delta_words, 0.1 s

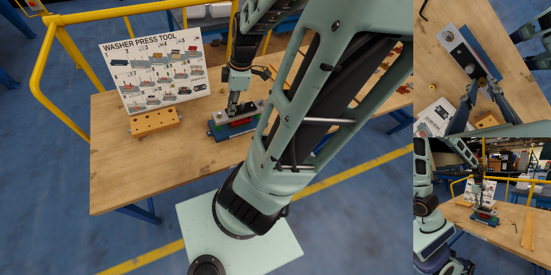R 95 481 441, -2 100 1, -2 1 -100, 26. Base. Camera 625, 0 85 53, 100 0 0

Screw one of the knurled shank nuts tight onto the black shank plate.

R left 1 near 1 tipnear 1 cw 26 close 9 B500500500
